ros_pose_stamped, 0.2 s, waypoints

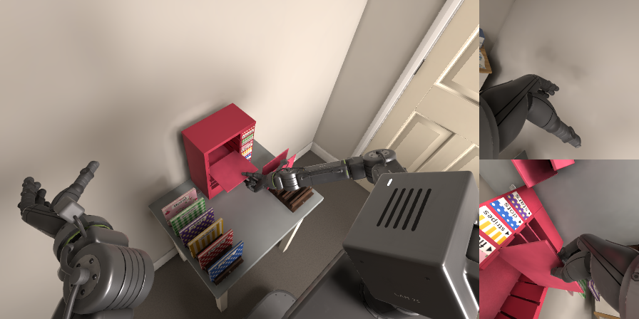R 560 -204 193, 90 43 6, 0 13 -99, 0, tips 12 33 104, 22 44 106, 6 45 105, -8 34 49, -17 32 46. L 491 271 732, 86 -50 -12, -47 -86 21, 81, tips 13 10 103, 18 -89 104, 3 -89 105, -11 -90 102, -24 -88 86. Base. Camera 153 225 1076, 43 -42 -80, -66 -75 4
right_pose: {position: {x: 0.5596, y: -0.2043, z: 0.1927}, orientation: {x: -0.559, y: 0.400, z: -0.353, w: 0.635}}
right_gripper: {position: 0.0000}
right_thumb: {thumb_x: 0.0122, thumb_y: 0.0335, thumb_z: 0.1045}
right_index: {index_x: 0.0223, index_y: 0.0437, index_z: 0.1060}
right_middle: {middle_x: 0.0059, middle_y: 0.0454, middle_z: 0.1048}
right_ring: {ring_x: -0.0080, ring_y: 0.0340, ring_z: 0.0491}
right_little: {little_x: -0.0171, little_y: 0.0320, little_z: 0.0455}
left_pose: {position: {x: 0.4910, y: 0.2711, z: 0.7316}, orientation: {x: 0.740, y: -0.119, z: 0.618, w: 0.240}}
left_gripper: {position: 0.0806}
left_thumb: {thumb_x: 0.0127, thumb_y: 0.0103, thumb_z: 0.1033}
left_index: {index_x: 0.0177, index_y: -0.0890, index_z: 0.1043}
left_middle: {middle_x: 0.0033, middle_y: -0.0895, middle_z: 0.1053}
left_ring: {ring_x: -0.0105, ring_y: -0.0901, ring_z: 0.1021}
left_little: {little_x: -0.0236, little_y: -0.0879, little_z: 0.0857}
base: {forward: 0.0000, left: 0.0000, turn_left: 0.000}

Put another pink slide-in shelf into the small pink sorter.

right_pose: {position: {x: 0.5745, y: -0.2037, z: 0.1931}, orientation: {x: -0.558, y: 0.400, z: -0.353, w: 0.636}}
right_thumb: {thumb_x: 0.0153, thumb_y: 0.0558, thumb_z: 0.0941}
right_index: {index_x: 0.0180, index_y: 0.0335, index_z: 0.1019}
right_middle: {middle_x: 0.0045, middle_y: 0.0355, middle_z: 0.0996}
right_ring: {ring_x: -0.0082, ring_y: 0.0333, ring_z: 0.0493}
right_little: {little_x: -0.0170, little_y: 0.0328, little_z: 0.0458}
left_pose: {position: {x: 0.4909, y: 0.2711, z: 0.7317}, orientation: {x: 0.739, y: -0.119, z: 0.618, w: 0.240}}
base: {forward: 0.0000, left: -0.0001, turn_left: 0.000}
